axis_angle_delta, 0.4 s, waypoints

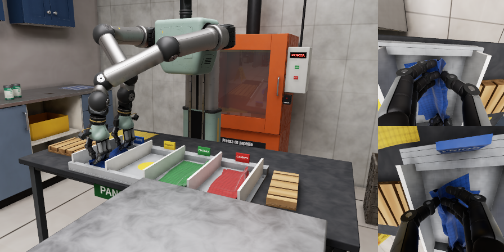R 490 -44 42, 2 -18 -98, -15 97 -18, 0, tips 0 -10 144, 23 18 147, 0 6 144, -23 18 147. L 667 4 42, 3 -16 -99, 15 -98 16, 0, tips 0 8 144, 23 -18 147, 0 -10 144, -23 -18 147. Base. Camera 1359 950 460, -79 -56 -25, -58 81 1

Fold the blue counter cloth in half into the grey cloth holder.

right position: 0.0 0.2 -1.7; rotation: -0.98 -0.19 0.00 0.7; thumb: 0.0 1.3 -0.7; index: 0.0 0.0 0.0; middle: 0.0 -1.7 -0.9; ring: 0.0 -0.1 0.0
left position: 0.1 -0.4 -1.3; rotation: -0.95 -0.31 -0.03 0.3; thumb: 0.0 -1.3 -0.7; index: 0.0 0.0 0.0; middle: 0.0 1.8 -0.9; ring: 0.0 -0.1 0.0
base: 0.0 0.0 0.0
